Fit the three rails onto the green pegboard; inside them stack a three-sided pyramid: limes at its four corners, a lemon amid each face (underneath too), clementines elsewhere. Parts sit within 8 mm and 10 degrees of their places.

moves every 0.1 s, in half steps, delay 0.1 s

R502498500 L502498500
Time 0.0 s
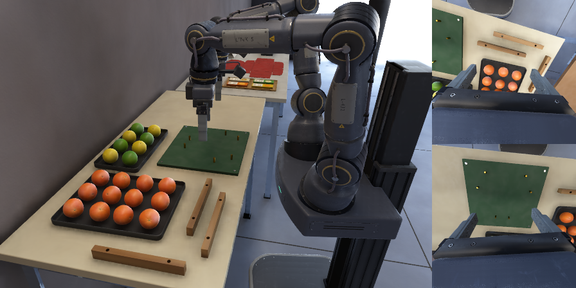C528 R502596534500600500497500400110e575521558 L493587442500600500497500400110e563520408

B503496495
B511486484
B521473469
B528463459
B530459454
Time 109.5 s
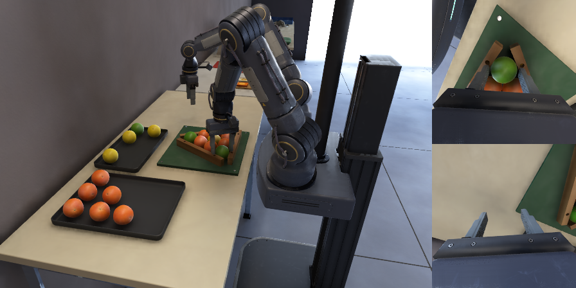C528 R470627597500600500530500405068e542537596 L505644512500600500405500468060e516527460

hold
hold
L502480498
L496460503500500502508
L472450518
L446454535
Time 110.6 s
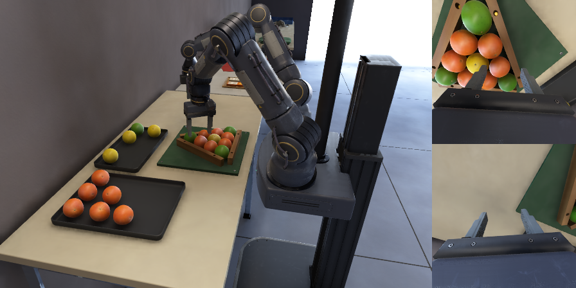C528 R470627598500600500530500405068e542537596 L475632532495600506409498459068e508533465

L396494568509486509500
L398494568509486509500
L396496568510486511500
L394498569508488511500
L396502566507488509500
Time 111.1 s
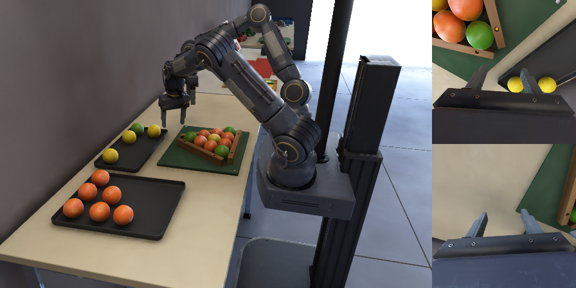C528 R470627598500600500530500405068e542537596 L447632550487598511415494448068e498546480

L413514558507492507500
L431524545505496505500
L457530528
L480532515
L494520503
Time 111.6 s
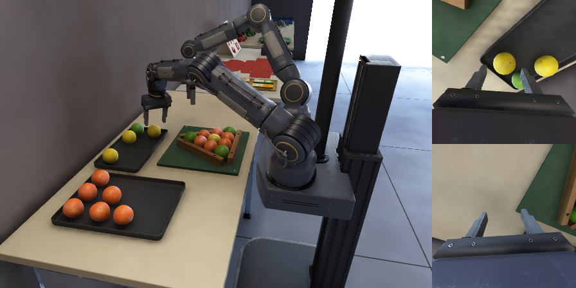C528 R470627598500600500530500405068e542537596 L434638559484598513417494445068e492562491

hold
hold
hold
hold
L498516502500498500500
L496534503
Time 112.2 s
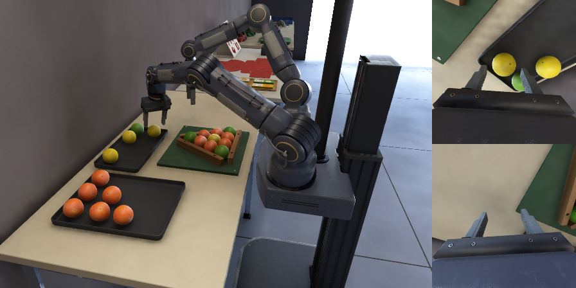C528 R470627598500600500530500405068e542537596 L433641559484598513417494445068e491563492

L496542503
L494532501
L498518500
hold
hold
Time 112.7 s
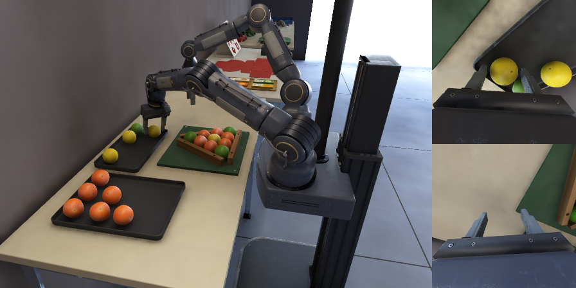C528 R470627598500600500530500405068e542537596 L432647560484598513417494445068e490568494

L502498498500500500483
hold
hold
hold
hold
hold
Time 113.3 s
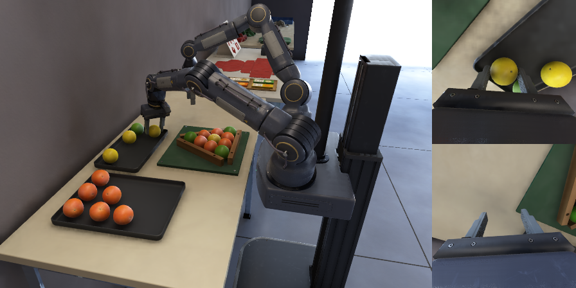C528 R470627598500600500530500405068e542537596 L432648560484598513417494445053e490568494

L502498498500500500496
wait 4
L501496496
hold
hold
hold
L506474497
L511450494
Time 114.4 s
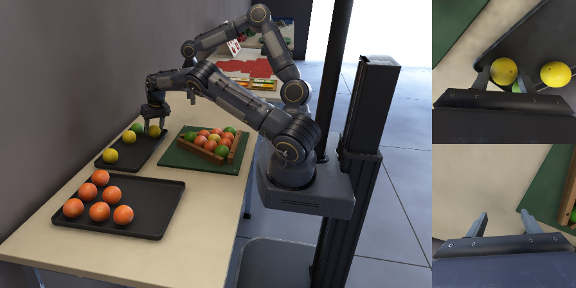C528 R470627598500600500530500405068e542537596 L432647560484598513417494445053e491567494

L538436485
L567436475498498498500
L596444463495492495500
L617460456495486491500e541420456
L627472453492484489500
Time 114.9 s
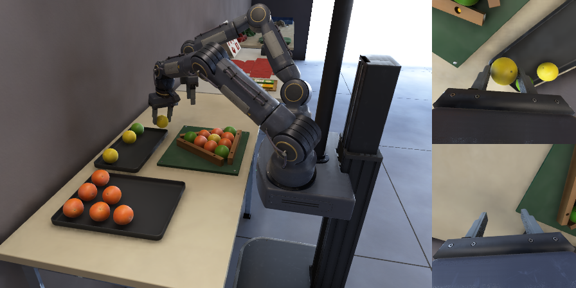C528 R470627598500600500530500405068e542537596 L448632554485598511419494442053e499547484

L631474450492484487500
L633476450492484487500
L631476452492482487500
L631476452492482487500
L629480453494484487500
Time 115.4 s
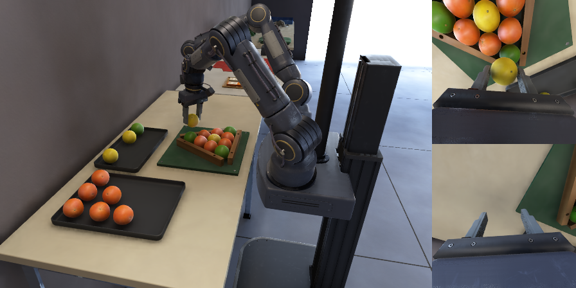C528 R470627598500600500530500405068e542537596 L482626542494600503429498430053e514531474

L616494458497490490500
L594510465497494494500
L560526478
L527536490
L509538495
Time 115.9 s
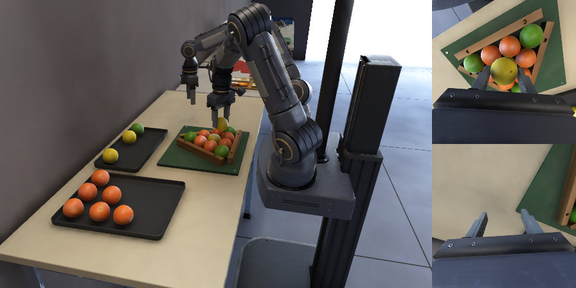C528 R470627597500600500530500405068e542537596 L505628533500600500433500425053e521526471

L504532497500500500510
L502516498500500500507
hold
hold
hold
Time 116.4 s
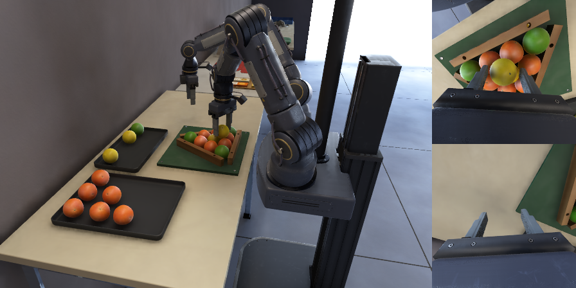C528 R470627598500600500530500405068e542537596 L505634533500600500433500425060e519527473

hold
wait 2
L502476498
L496452497500500500508
L470436490
L439438480500498502500
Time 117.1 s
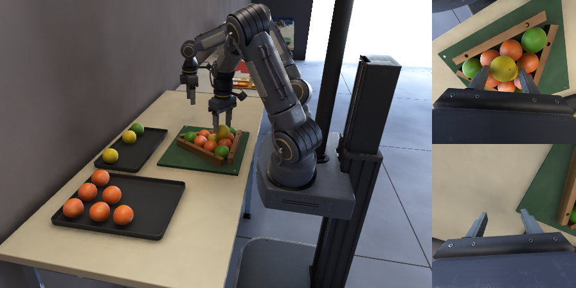C528 R470627598500600500530500405068e542537596 L505627533500600500433500425060e521525469

L403458471502496502500
L382486465503492504500
L372506463505490507500
L372514463505490509500
L370516463505488509500
